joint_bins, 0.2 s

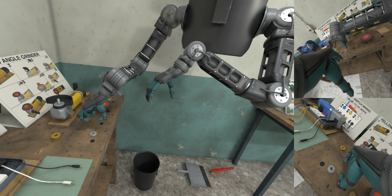R joints 6 28 -14 97 -5 -81 67, 524 -382 50, 0 0 -100, 64 -77 0, 24, tips 16 19 107, 17 73 107, 6 43 74, -10 40 66. L joints 31 8 -66 113 17 -83 28, 364 -141 182, 0 0 -100, -68 74 0, 96, tips 15 12 123, 21 -106 124, 4 -106 125, -13 -107 122. Torso joints 526. Base. Camera 891 15 427, -83 -35 -43, -43 90 10

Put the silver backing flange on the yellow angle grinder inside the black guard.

128 128 128 128 128 128 128 68 128 129 128 128 129 129 128 128 128 128 128 128 128 128 128 128 128 128 128 255 128 128 128 128 128 128 128 128 128 128 128 128 128 128 128 128
